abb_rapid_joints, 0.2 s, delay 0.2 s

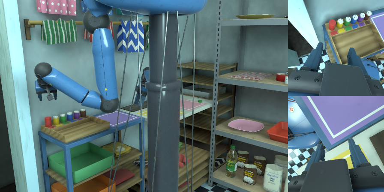R joints 36 -9 113 21 -108 -98, 352 -317 823, 13 33 -94, 93 -38 0, 58. L joints 45 -12 137 45 -105 -55, 388 309 986, 61 -36 -71, -50 -86 0, 60. Torso joints 688. Base. Camera -889 970 1323, 66 -71 -24, -74 -68 -1
T_ROB_R: MoveAbsJ [35.6,-8.7,113.2,21.1,-108.4,-97.6], vmax, fine, tool0;
T_ROB_R: g_MoveTo 58.1;
T_ROB_L: MoveAbsJ [45.3,-11.5,136.9,45.5,-105.4,-54.7], vmax, fine, tool0;
T_ROB_L: g_MoveTo 60.0;
Set_torso [688.1];
Set_base [0.0,0.0,0.0];

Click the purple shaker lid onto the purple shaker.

T_ROB_R: MoveAbsJ [52.1,-8.1,110.1,18.5,-111.4,-114.7], vmax, fine, tool0;
Set_base [0.2,0.0,0.0];
